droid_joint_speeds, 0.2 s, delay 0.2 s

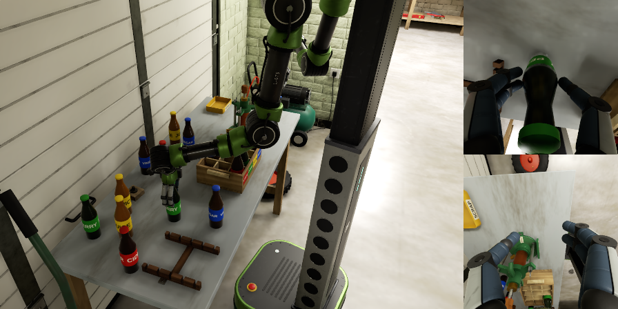R joints 52 15 82 36 -80 113, 447 -579 243, 0 0 -100, -97 -24 0, 68, tips 0 -43 145, 12 42 147, -12 42 147. L joints 34 -1 77 39 -88 72, 404 357 105, 0 0 -100, 37 -93 0, 57, tips 0 37 145, 12 -37 146, -12 -36 147. Torso joints 837. Base. Camera -341 1167 1040, 43 -71 -56, -85 -53 2

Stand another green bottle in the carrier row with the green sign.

[0.00, 0.00, 0.00, 0.00, 0.00, 0.00, 0.46, 0.000, 0.000, 0.000, 0.000, 0.000, 0.000, 0.000, 0.000, 0.000, 0.01, 0.00, -0.02, 0.00, 0.01, -0.02, 0.62, 0.000, -0.026, 0.000, 0.000, 0.023, 0.000, 0.000, 0.027, 0.000, 0.000, 0.000, 0.000, 0.00]
